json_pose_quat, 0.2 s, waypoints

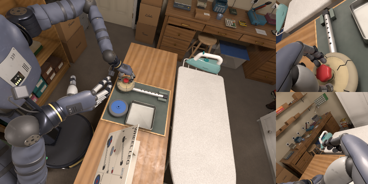R 439 -59 491, -2 96 -27, 100 4 7, 96, tips 15 -12 123, 21 106 124, 4 106 125, -13 107 122, -28 104 102. L 535 250 109, -1 1 -100, -99 -11 1, 45, tips 15 -17 124, 24 -76 125, 6 -77 125, -10 -40 63, -21 -39 57. Camera 576 -346 888, 5 55 -83, 99 8 11
{"right": {"position": [0.439, -0.059, 0.491], "rotation": [0.418, -0.536, -0.588, -0.438], "gripper": 0.096, "thumb": [0.015, -0.012, 0.123], "index": [0.021, 0.106, 0.124], "middle": [0.004, 0.106, 0.125], "ring": [-0.013, 0.107, 0.122], "little": [-0.028, 0.104, 0.102]}, "left": {"position": [0.535, 0.250, 0.109], "rotation": [0.000, 0.746, -0.666, -0.005], "gripper": 0.045, "thumb": [0.015, -0.017, 0.124], "index": [0.024, -0.076, 0.125], "middle": [0.006, -0.077, 0.125], "ring": [-0.010, -0.040, 0.063], "little": [-0.021, -0.039, 0.057]}}

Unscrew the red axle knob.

{"right": {"rotation": [0.418, -0.537, -0.588, -0.438]}, "left": {"position": [0.536, 0.251, 0.109], "rotation": [0.004, 0.606, -0.796, -0.002], "index": [0.024, -0.077, 0.125], "ring": [-0.010, -0.041, 0.065], "little": [-0.021, -0.039, 0.059]}}
